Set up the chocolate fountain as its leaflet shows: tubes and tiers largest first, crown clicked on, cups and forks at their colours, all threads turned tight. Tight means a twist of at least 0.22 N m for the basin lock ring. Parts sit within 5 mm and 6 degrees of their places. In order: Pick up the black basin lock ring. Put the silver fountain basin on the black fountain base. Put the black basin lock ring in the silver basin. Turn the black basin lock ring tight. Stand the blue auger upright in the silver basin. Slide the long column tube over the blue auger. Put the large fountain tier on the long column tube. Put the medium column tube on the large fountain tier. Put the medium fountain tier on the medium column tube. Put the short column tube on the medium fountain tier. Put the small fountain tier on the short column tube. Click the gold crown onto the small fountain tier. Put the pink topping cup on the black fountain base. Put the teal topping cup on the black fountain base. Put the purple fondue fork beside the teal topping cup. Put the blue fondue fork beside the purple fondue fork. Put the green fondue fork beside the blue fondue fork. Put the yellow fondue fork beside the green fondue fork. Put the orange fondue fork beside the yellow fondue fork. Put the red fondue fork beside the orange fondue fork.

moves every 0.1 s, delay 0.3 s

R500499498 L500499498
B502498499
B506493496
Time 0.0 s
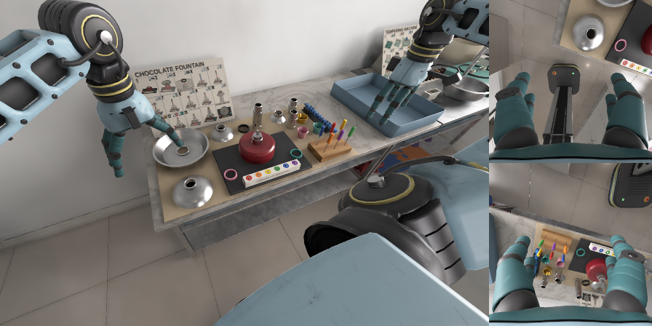C549 R601580369500600500423500436112t519434631i519566631m481566631r481434631e599523292 L447576324500600500577500564112t519566631i519434631m481434631r481566631e419539255 E460549

B511486493
B517478489
B523471486
L501501502 B528465483
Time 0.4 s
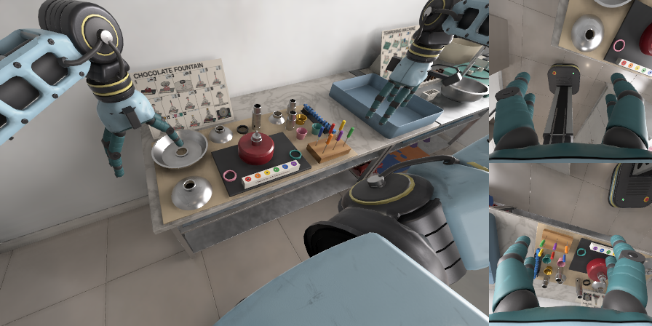C549 R601579369500600500423500436112t519434631i519566631m481566631r481434631e600524294 L447576325500600500577500564112t519566631i519434631m481434631r481566631e420539256 E460549

B532460480
B536455477
B539451475
B540448474
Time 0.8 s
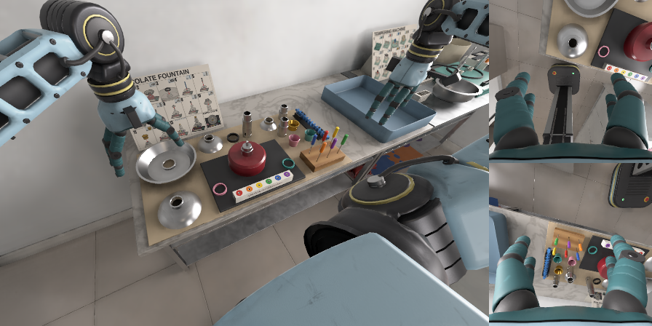C549 R601580369500600500423500436112t519434631i519566631m481566631r481434631e600524293 L447576325500600500577500564112t519566631i519434631m481434631r481566631e420539255 E460549

B542446473
B543445473
B543445473
B541446473
